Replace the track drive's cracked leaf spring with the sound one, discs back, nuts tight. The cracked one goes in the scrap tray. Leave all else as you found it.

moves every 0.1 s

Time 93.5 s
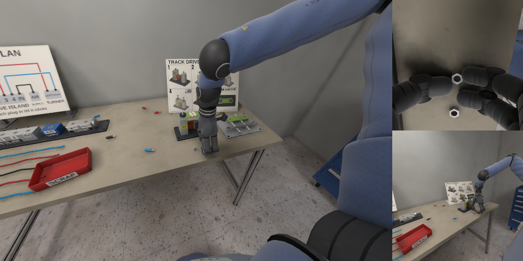C540 R509606347500600500530499405008t500482659i515515661m485511658e609480352 E486540

Rt500497500m500507501
Rt500499499
Ri500501499
Ri500500499m500502501
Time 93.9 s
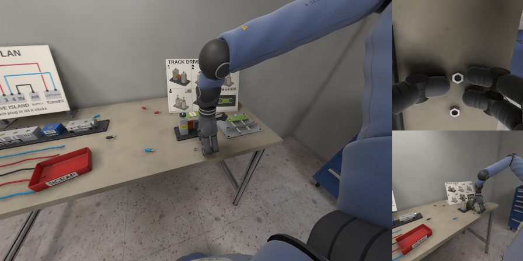C540 R509606348500600500530499405016t500480658i515519660m485518660e609480352 E486540

hold
hold
R500485499t500495500i500505500m500506500
R500470499t500493500i500507500m500508500
R499454498m500506500e513480478
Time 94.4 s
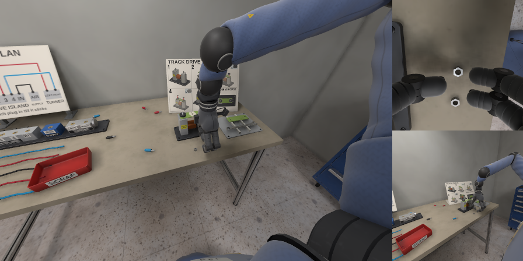C540 R509598347500600500530500405027t500474658i515524660m485524660e611477349 E486540

R499445498e513475473
R499439501e512475472
R498441507e509478475
R496453524e501484485
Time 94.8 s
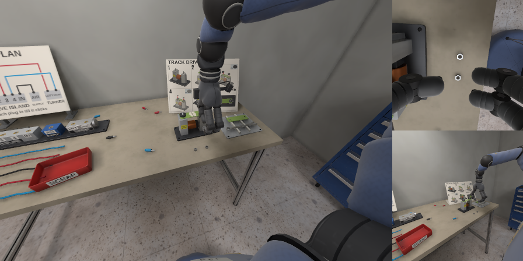C540 R509575350500600500530500405030t500472658i515526660m485525660e616467338 E486540

R494467541e490482489
R493483554e482483495
R493496557e480491504
R494513550e483505516
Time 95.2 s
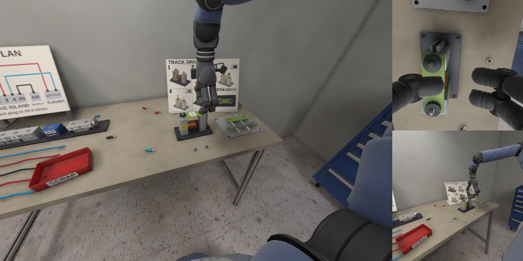C540 R507569372500600498530498405031t500472658i515526660m485525660e609461336 E486540

R496525538e488514521
R498528521e494515518
R499524507t500506500i500496500m500496500e499513513
R499514499t500507500i500495500m500495500e502509507
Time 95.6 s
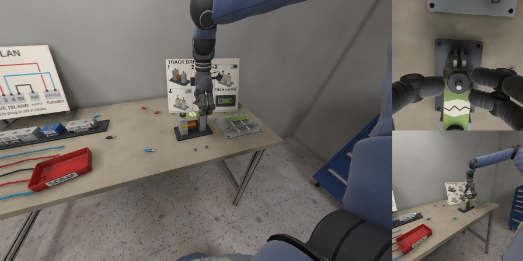C540 R506580379501600499530499405026t500476658i515524660m485523660e605465343 E486540

R499505498i500495500m500495500e503505503
Rt500498500i500495500m500495500
Ri500495500m500499500
Ri500495500
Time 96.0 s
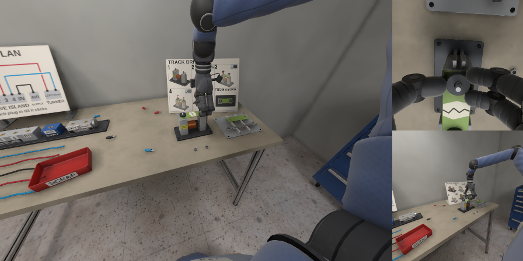C540 R506581380500600499530499405021t500475658i515518660m485520660e605466343 E486540

Rt500501500i500500499m500499500
Rt500503499i500499499m500498499
Ri500500499
Ri500499499m500497499
Ri500498499
Rt500502499
hold
R499498499
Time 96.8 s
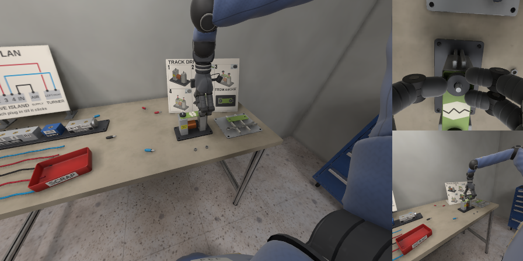C540 R506581380500600499530499405020t500476658i515518660m485520660e605466343 E486540

R499495499
R499490499
R499485499t500502500m500496498
R499482499
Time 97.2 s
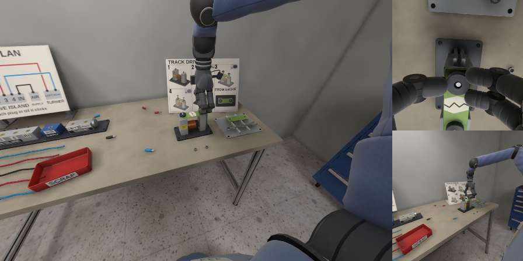C540 R506577380500600500530500405019t500477658i515518660m485519660e605465342 E486540

R499480499t500503499i500497499
R499481499i500498499
R500487499t500502499i500499500
hold
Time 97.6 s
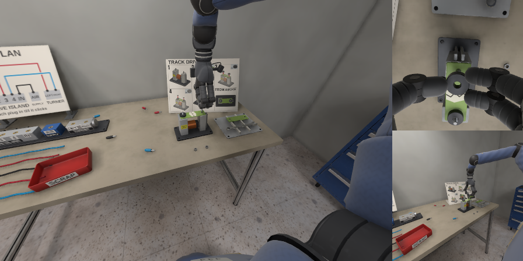C540 R506571380500600500530500405019t500477658i515518660m485519660e606462340 E486540

hold
hold
R507499489e510500494
R515498478e522501488
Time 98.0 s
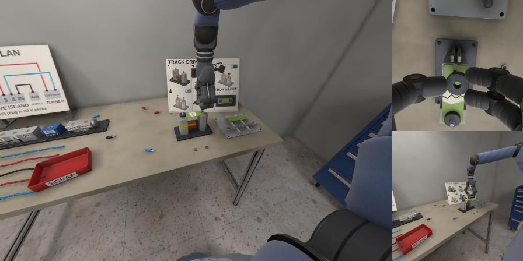C540 R508571377500600499530499405019t500477658i515518660m485519660e607462338 E486540

R524498467501500500500e533504484
R529499461501500500500e539507481
R533502458501500500500e543510479
R532508458t500503498e542514481
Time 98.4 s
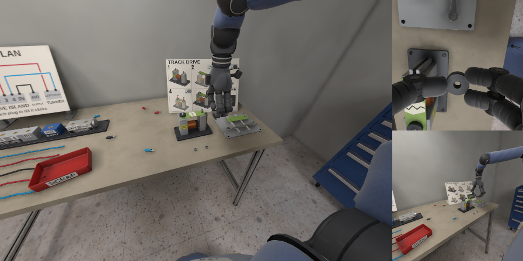C540 R521572362499600502530502405019t500477658i515518660m485519660e622464330 E486540

R526524465500500500500i500498499m500496498e533519491
R517540476500500500500t500504498e522523504
R508550488500500500500t500503499e509525516
R502552495e502525522
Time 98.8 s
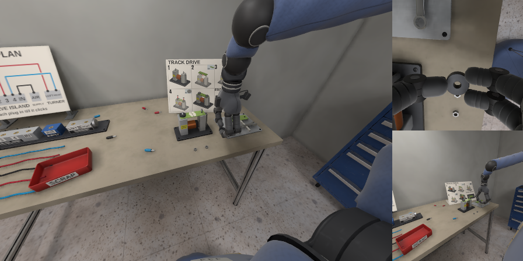C540 R527589354499600503530503405019t500477658i515518660m485519660e631472331 E486540

R499546498t500504498e498523523
R499538498t500505498i500496499m500494498e499520519
R500527499e500516514
R500519499t500504498i500497499m500496498e502513509
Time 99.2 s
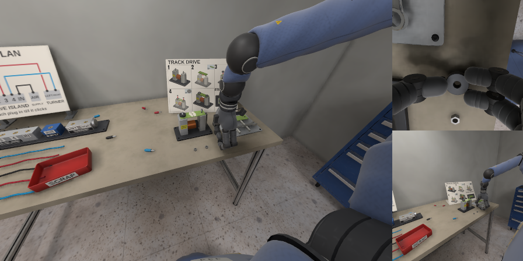C540 R527604353499600502530502405019t500477658i515517660m485519660e628480339 E486540

R499508499t500501499i500499499m500499499
R499502498t500499500i500501500m500501500
Rt500498500i500503500m500503500
Rt500496500i500504500m500504500
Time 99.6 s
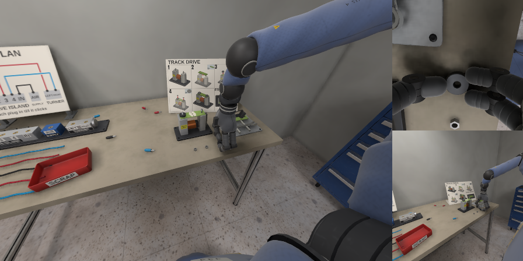C540 R527606353499600503530503405022t500475658i515519660m485521660e628481340 E486540

Ri500505500m500505500
Rt500499500i500505500
hold
hold
hold
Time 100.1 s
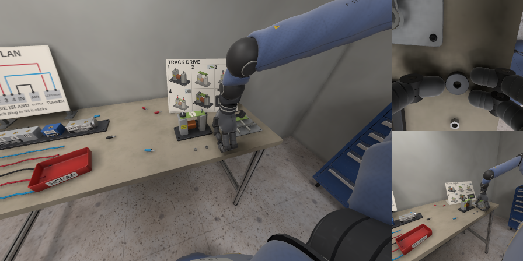C540 R527606353499600503530503405028t500473658i515524660m485525660e628481340 E486540

R499485499i500501500m500501500
R499469499
R499452498e510482477
R499443499e509478473
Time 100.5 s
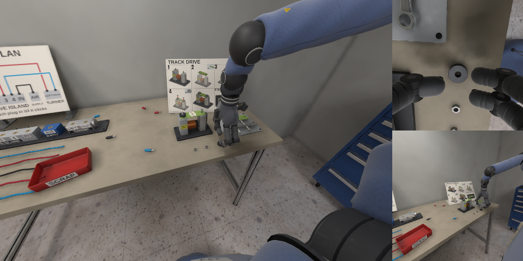C540 R527595353499600503530503405029t500474658i515525660m485525660e630476335 E486540

R496439501e504476473
R490441503e496476479
R474453510499500499500e477475495
R458469518498500499500e459476511
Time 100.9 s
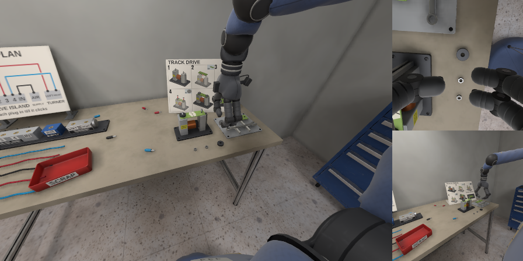C540 R522572356498600503530503405029t500474658i515525660m485526660e627465327 E486540

R446485524e447481523
R443494525499500499500e445487527
R442499524e444492527
R444503523500500500500e447497526
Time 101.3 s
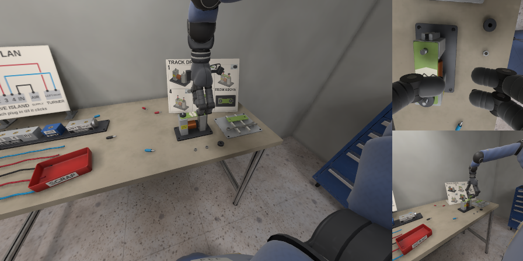C540 R500568366501600500530500405029t500474658i515525660m485526660e603458336 E486540

R452514520500500501500e455505526
R463525515500500501500e466511526
R480528508e482515521
R493524503t500504501i500496500m500495500e495514515
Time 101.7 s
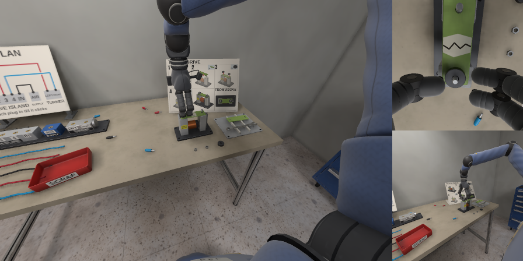C540 R485577372501600499530499405029t500474658i515525660m485526660e587460346 E486540

R499514499t500505501i500495500
Ri500495500m500494500
Rt500498500i500495500m500494500
Ri500495500m500494500
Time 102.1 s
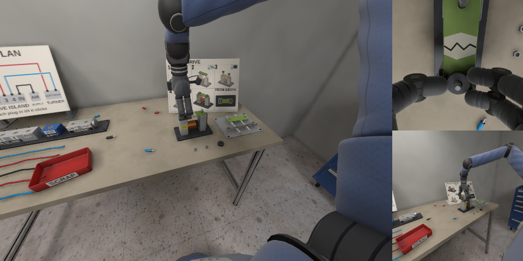C540 R484580373500600500530500405020t500476659i515520660m485519661e587462348 E486540

Ri500499500m500494500
Rt500502499i500500499m500499499
Rt500505498i500499499m500499498
Rt500507497i500497498m500498497
Rt500504499i500498499m500498499
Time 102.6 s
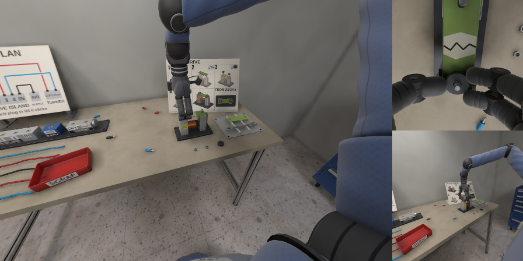C540 R484580373500600500530500405019t500476658i515519660m485518660e587462348 E486540

Rt500503499m500498498
hold
Rm500497498
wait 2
R500496499
R500491499
R499485499
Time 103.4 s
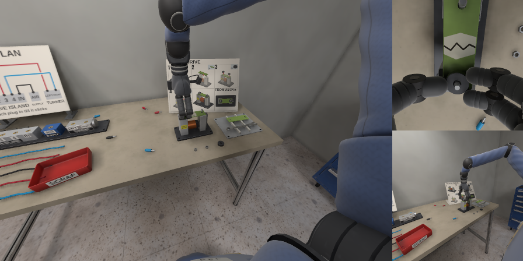C540 R485579373500600500530500405019t500477658i515519660m485518660e587462347 E486540

R499482499
R499480499i500497498
R499480499
R499487498
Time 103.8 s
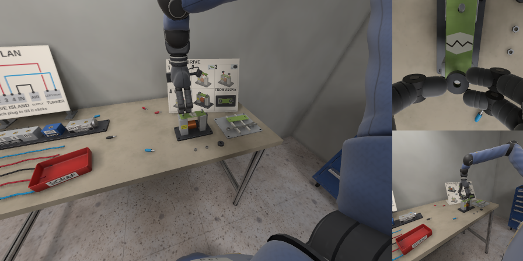C540 R485572373500600500530500405019t500476658i515519660m485518660e588459344 E486540

R499494499
hold
R499499499
hold
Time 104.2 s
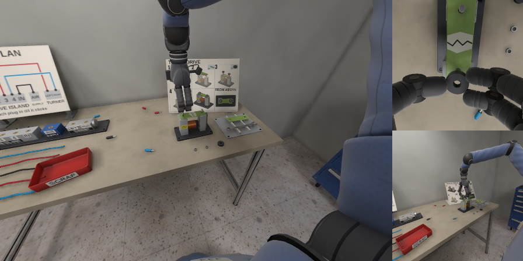C540 R485571373500600500530500405019t500476658i515519660m485518660e588459344 E486540

hold
R499499486e502498497
R498499472e504497495
R497498459501500500500e506496494
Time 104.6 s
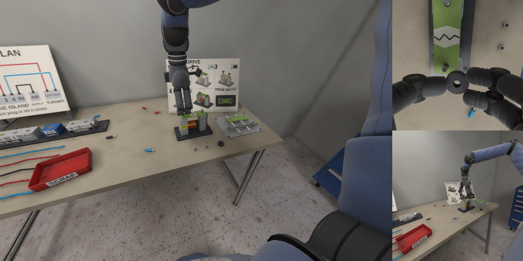C540 R484571365500600500530500405019t500476658i515519660m485518660e589457342 E486540

R496499452i500496498e506497495
R495502447501500501500t500504498m500496498e504497496
R495509446e501499499
R497524456t500504499e496507508
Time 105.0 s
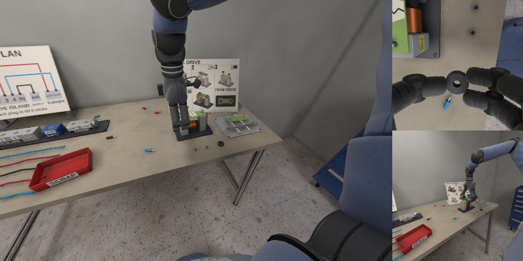C540 R483574345499600503530503405019t500476658i515519660m485518660e589455340 E486540

R498541470500500500500e490516519
R498551485e487523527
R499553494e486526529
R499546498500500501500e489525526
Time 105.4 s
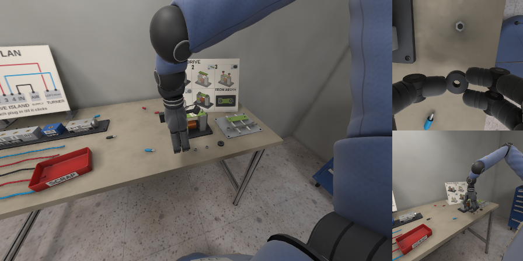C540 R482595339500600503530503405019t500476659i515518659m485517660e582462349 E486540

R500538498e491522521
R500527498e494517516
R500519499t500503498i500497499m500498499e496513511
R499509499t500501500i500499500m500499500
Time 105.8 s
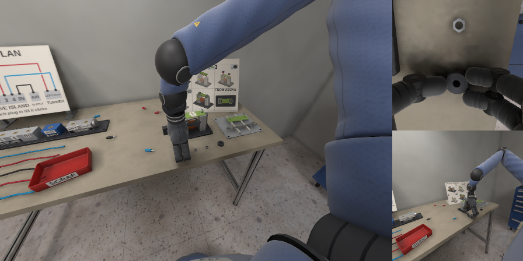C540 R483606339499600503530503405019t500476659i515518660m485517660e578469356 E486540

Rt500499500i500501500m500501500
Rt500497501i500502500m500502500
R500500499t500496501i500504500m500504500
Rt500496500i500504500m500504500
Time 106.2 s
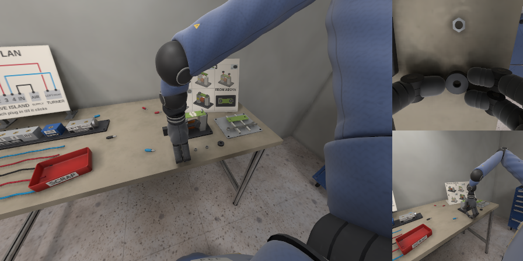C540 R483606339499600503530503405025t500473659i515521660m485520660e578470356 E486540

R499499499t500499500i500504500m500505500
hold
hold
Rt500501499
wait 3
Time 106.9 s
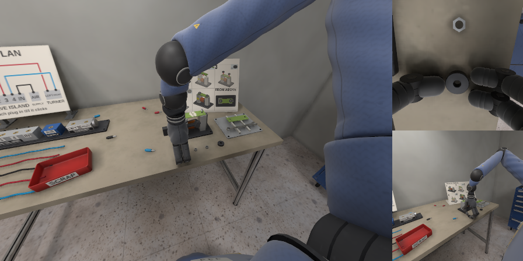C540 R482606339499600503530503405028t500474658i515524660m485524660e578470356 E486540

R500486499t500496500i500504500m500504500
R500471499t500492500i500509500m500509500
R499456498e518480479
R499448499m500505500e519476474
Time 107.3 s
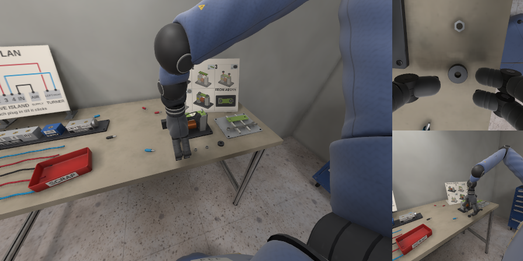C540 R483596339498600503530504405042t500467658i515531660m485531660e582465351 E486540

R499443501e520476472
R501443505499500499500e520479473
R506452518e520486479
R511463534498500499500e520494486
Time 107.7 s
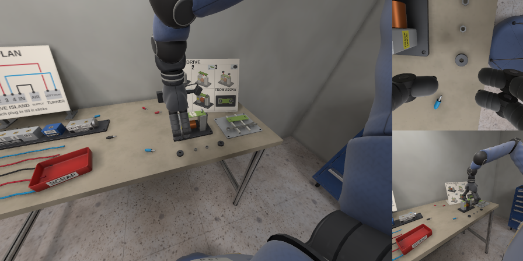C540 R484573342499600503530503405045t500465658i515533660m485533660e591455340 E486540

R515479547e517503495
R517492552499500499500e512508502
R519500554e509509505
R518505552500500499500e505510508
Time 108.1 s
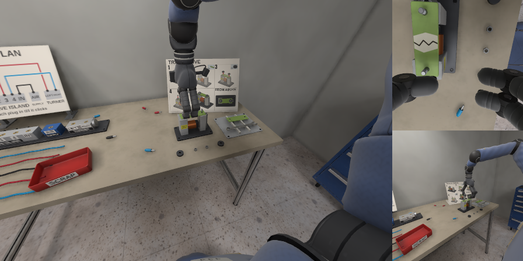C540 R491568363499600499530500405045t500465658i515533660m485533660e597457339 E486540

R514518540e502514513
R509530526501500499500
R504531512
R501525503
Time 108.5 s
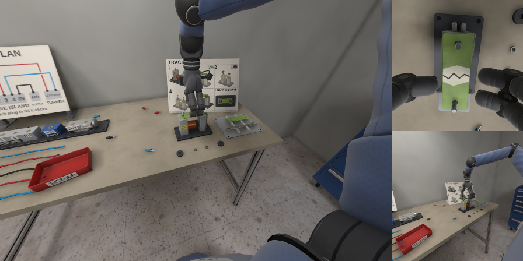C540 R495578376500600498530499405045t500465658i515533660m485533660e597464345 E486540

R499513499
hold
R499499499
Rt500502501i500496500m500496500
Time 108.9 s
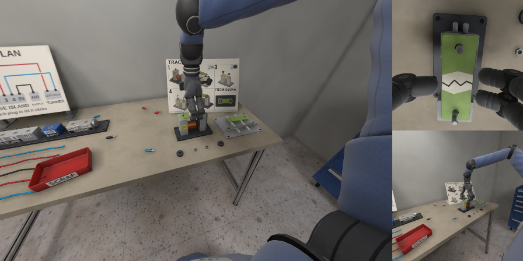C540 R495582376500600500530500405045t500465658i515533660m485533660e597465347 E486540

Rt500503501i500495500m500495500
Rt500506500i500495500m500495500
Rt500506500i500495500m500495500
Ri500495500m500495500
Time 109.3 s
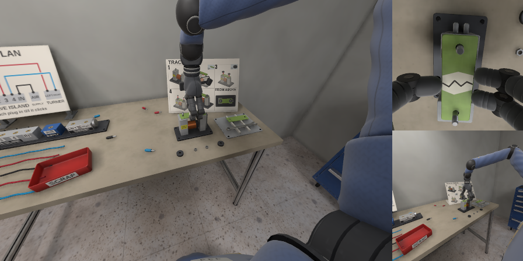C540 R495582376500600500530500405034t500471659i515528660m485528660e597465347 E486540

Rt500498500i500495500m500499500
Rt500499499i500499499m500499499
Rt500502498i500499499m500498499
hold
Rt500503499i500497499m500497499
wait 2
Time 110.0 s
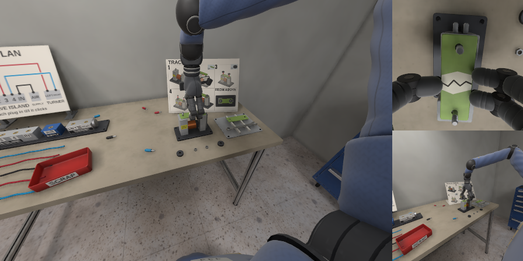C540 R495582376500600499530500405032t500471658i515525659m485525660e597465347 E486540

R499494499
R499489499t500504499
R499483499i500497499m500497499
R500480499t500505498i500496499m500496499e501491491
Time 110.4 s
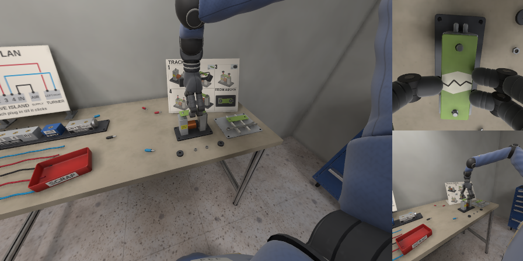C540 R495577376500600500530500405032t500471659i515526660m485526660e597464345 E486540

R500478498
R499478498
R499485499
hold
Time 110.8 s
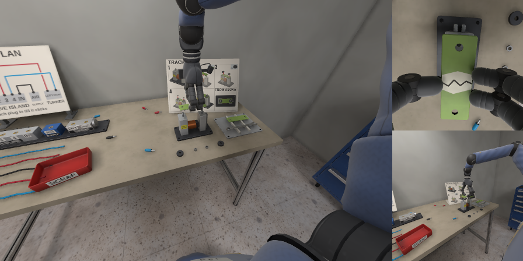C540 R495570376500600500530500405032t500471659i515525660m485525660e598460341 E486540

hold
hold
R485499492
R470499484500499500500
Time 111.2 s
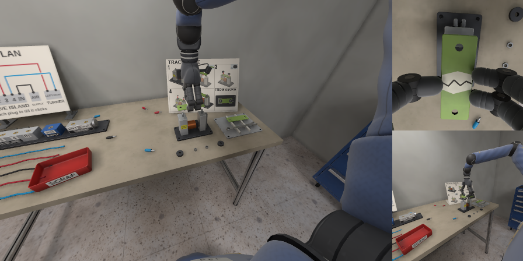C540 R491570374500600500530500405032t500471659i515525660m485525660e596460342 E486540

R456499478500498499500e465493507
R449499475500498500500e459492507
R446498473500497500500e456494508
R446499472500497501500e456497508
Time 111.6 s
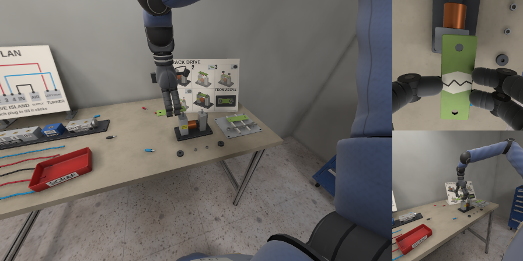C540 R471570364501600500534500406032t500471659i515525660m485525660e578456345 E486540

R446500472500497501500e454498506
R446499472500497501500e453499505
R445499473500496501500e452499504
R445499473499496501500e451500502
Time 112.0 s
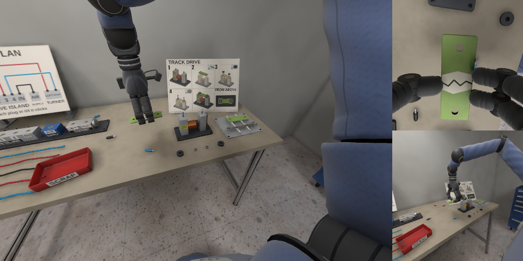C540 R448571353501600500539500408032t500471659i515525660m485525660e557454346 E486540

R446499473499496501500e451501499
R446500473500496501500
R446499472500496501500
R446499472500496501500
